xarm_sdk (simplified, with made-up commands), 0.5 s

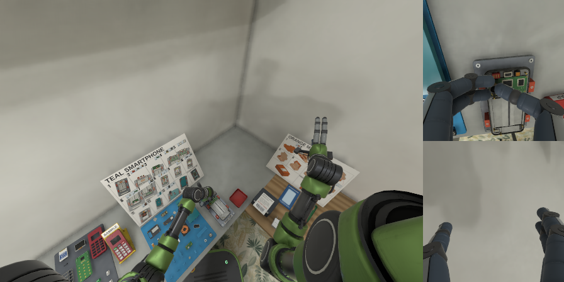R 500 -539 1274, 87 -46 20, -3 34 94, 126, tips 0 -75 146, 12 74 147, -12 74 147. L 443 -35 795, 4 -7 -100, 43 -90 8, 2, tips 0 10 130, 12 -7 130, -12 -10 131. Base. Camera 111 -12 1707, 67 -9 -73, -13 -99 0
right.set_servo_cartesian([500.4, -538.9, 1273.7, 78.3, 16.4, 58.8])
right.set_gripper_position(850)
right.move_thumb(0.0, -74.9, 145.6)
right.move_index(11.5, 73.7, 146.7)
right.move_middle(-11.5, 73.7, 146.7)
left.set_servo_cartesian([442.7, -35.4, 794.7, 175.2, -0.2, 25.3])
left.set_gripper_position(13)
left.move_thumb(0.0, 10.3, 129.6)
left.move_index(11.5, -7.1, 129.9)
left.move_middle(-11.5, -10.3, 131.1)
base.move(0.0, 0.0, 0.0)

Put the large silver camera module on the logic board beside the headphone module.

right.set_servo_cartesian([500.4, -539.0, 1273.6, 78.3, 16.5, 58.8])
right.move_thumb(0.0, -74.8, 145.6)
right.move_index(11.5, 73.6, 146.8)
right.move_middle(-11.5, 73.6, 146.7)
left.set_servo_cartesian([442.8, -35.2, 785.4, 175.2, -0.2, 25.7])
left.set_gripper_position(0)
left.move_thumb(0.0, 8.7, 128.9)
left.move_index(11.5, -7.3, 129.9)
left.move_middle(-11.5, -7.8, 130.2)
